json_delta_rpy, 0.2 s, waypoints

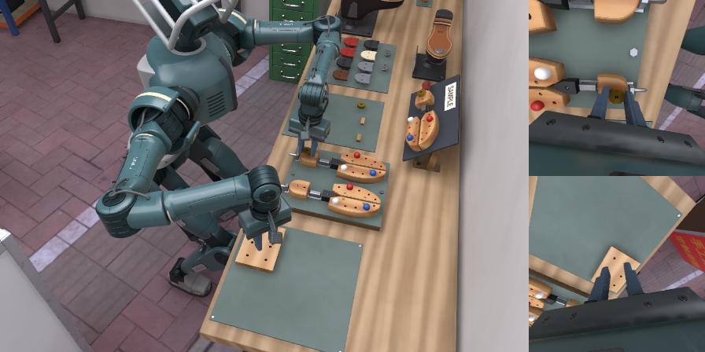R 392 -396 130, 0 0 -100, -67 -74 0, 26. L 387 0 62, 0 -1 -100, -99 12 0, 27. Base. Camera 605 -991 1058, -23 63 -74, 94 33 -1

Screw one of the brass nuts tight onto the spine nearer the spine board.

{"right": {"position": {"x": 0.2, "y": 0.1, "z": 0.0}, "rotation": {"roll": 0.0, "pitch": 0.4, "yaw": 0.4}}, "left": {"position": {"x": 0.5, "y": 0.5, "z": -0.7}, "rotation": {"roll": 0.3, "pitch": -0.4, "yaw": -30.0}, "grip": 0.15}, "base": {"forward": 0.0, "left": 0.4, "turn_left": 0.1}}
